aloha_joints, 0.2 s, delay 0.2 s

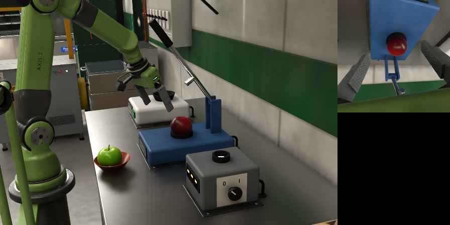R joints -26 7 117 -9 34 -9, 368 182 201, 40 20 -90, -45 89 0, 104. Camera 114 -936 544, 24 92 -31, 96 -26 -4
[-0.461, 0.129, 2.051, -0.152, 0.586, -0.152, 1.00]

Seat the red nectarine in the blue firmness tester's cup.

[-0.462, 0.124, 2.053, -0.154, 0.592, -0.152, 1.00]
